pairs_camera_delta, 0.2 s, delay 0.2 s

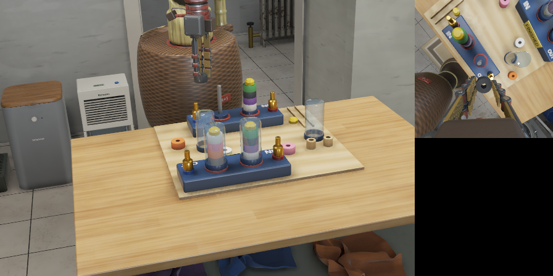R -20 -190 1731, 5 90 43, -34 42 -84, 38. Base. Camera 769, -6 -90 -44

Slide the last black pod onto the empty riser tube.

position x=+14 y=+2 z=-2 grip=-3 | base forward=+0 left=+0 turn_left=+0.0
